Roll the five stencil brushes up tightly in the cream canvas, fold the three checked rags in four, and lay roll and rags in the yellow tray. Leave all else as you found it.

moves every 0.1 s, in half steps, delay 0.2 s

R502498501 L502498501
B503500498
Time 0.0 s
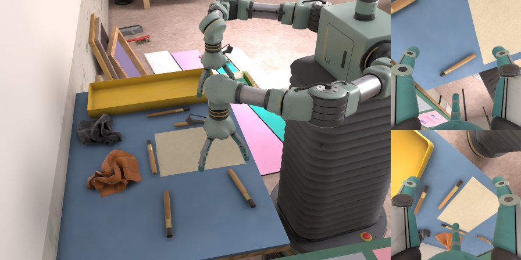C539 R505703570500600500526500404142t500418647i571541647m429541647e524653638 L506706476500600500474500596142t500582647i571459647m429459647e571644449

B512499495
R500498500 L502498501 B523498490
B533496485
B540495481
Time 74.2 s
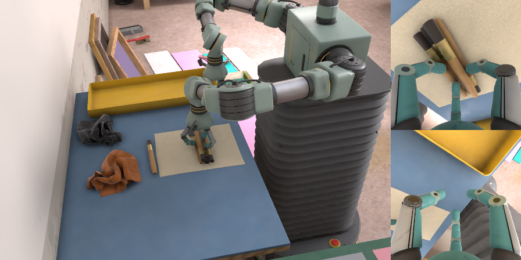C539 R507723583500600500599500516048t500468647i528516646m472516647e504644650 L491737526500600500402500482041t500529632i525486632m475486632e519651467

L501462498
L496456498
L479464493
L458478489
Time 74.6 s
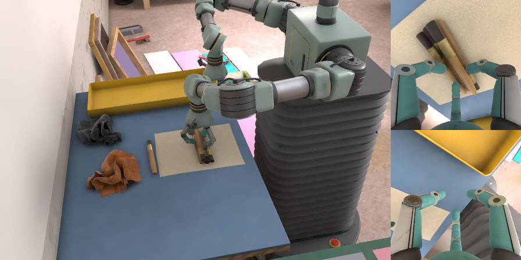C539 R507723583500600500599500516048t500468647i528516646m472516647e504644650 L491735526500600500402500482041t500529632i525486632m475486632e519649466

L442492484
L438498484
L439502482500498500500
L439502482
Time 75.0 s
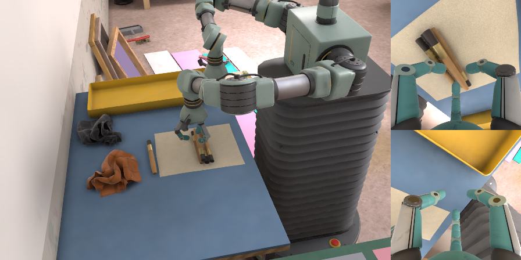C539 R507723583500600500599500516048t500468647i528516646m472516647e504644650 L484729524500600500402500482041t500529632i525486632m475486632e519646467

L439502482
L438502484
L439502482499498502500
L439502482
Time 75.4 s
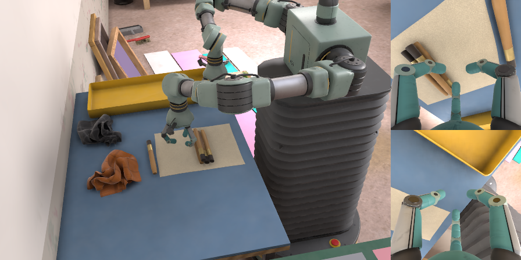C539 R507723583500600500599500516048t500468647i528516646m472516647e504644650 L473730521501600500402501481041t500529632i525486632m475486632e517648471

L439502482
L439502482
L439502482502498501500
L441504483
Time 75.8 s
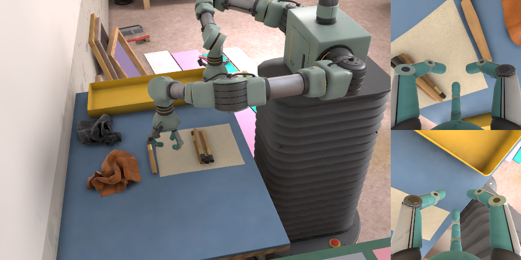C539 R507723583500600500599500516048t500468647i528516646m472516647e504644650 L461731518500600500402500480041t500529632i525486632m475486632e515651477

L449514485
L463528489
L479538493
L491540495
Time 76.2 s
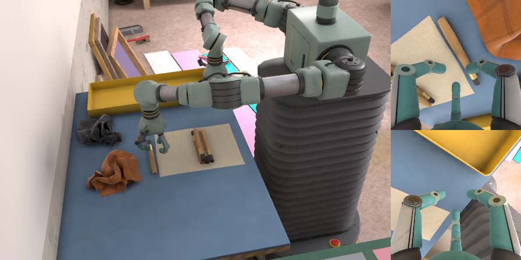C539 R507723583500600500599500516048t500468647i528516646m472516647e504644650 L450732515501600501402501479041t500529632i525486632m475486632e512656486

L496534498
L499526497
hold
hold
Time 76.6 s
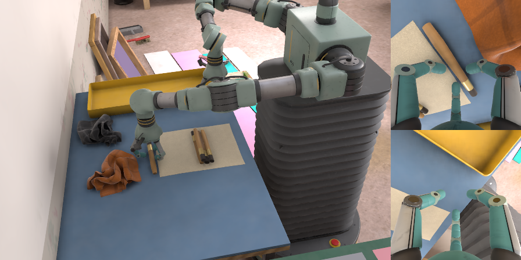C539 R507723583500600500599500516048t500468647i528516646m472516647e504644650 L446739515501600500402501479041t500529632i525486632m475486632e512663492

hold
hold
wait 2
L508496498
hold
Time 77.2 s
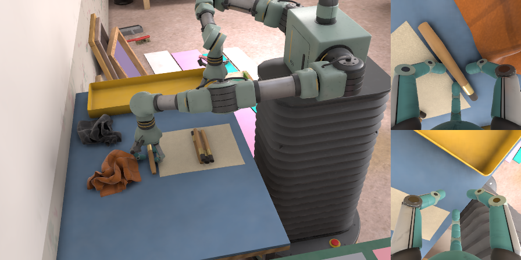C539 R507723583500600500599500516048t500468647i528516646m472516647e504644650 L446741515500600500402500479041t500529632i525486632m475486632e512665494

hold
hold
hold
L505498498
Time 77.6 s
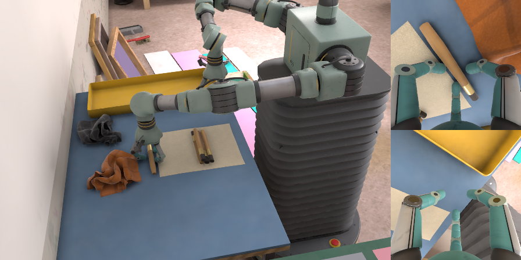C539 R507723583500600500599500516048t500468647i528516646m472516647e504644650 L446741514500600500402500479041t500529632i525486632m475486632e512664493

L505500498
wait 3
Lt500495500i497502500m503502500
Lt500494500i496502500m504502500
Lm504502500
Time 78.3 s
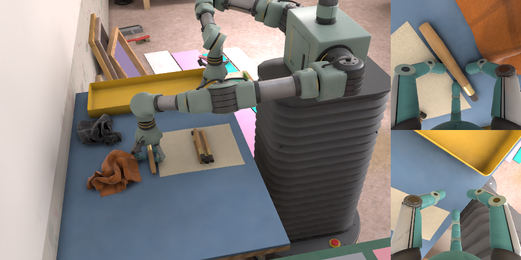C539 R507723583500600500599500516048t500468647i528516646m472516647e504644650 L446742514500600500402500479041t500529632i525486632m476486632e512665493

Lt500497500i496502500m504502500
Lt500498500i496502500m504502500
Lt500498500i496502500m504502500
Lt500497500i496502500m504502500
